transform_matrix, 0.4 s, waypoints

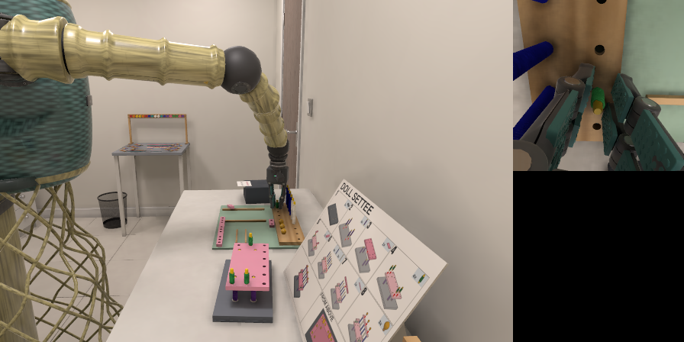R 812 152 43, 0 0 -100, -88 47 0, 20. Base. Camera 412 -1042 493, 25 94 -25, 97 -25 0
matrix: -0.466 -0.885 -0.001 0.812 -0.885 0.466 0.001 0.152 -0.001 0.001 -1.000 0.043; gripper: 0.020
base: 0.000 0.000 0.000

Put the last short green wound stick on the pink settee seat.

matrix: -0.466 -0.885 0.000 0.812 -0.885 0.466 0.001 0.153 -0.001 0.001 -1.000 0.043; gripper: 0.004
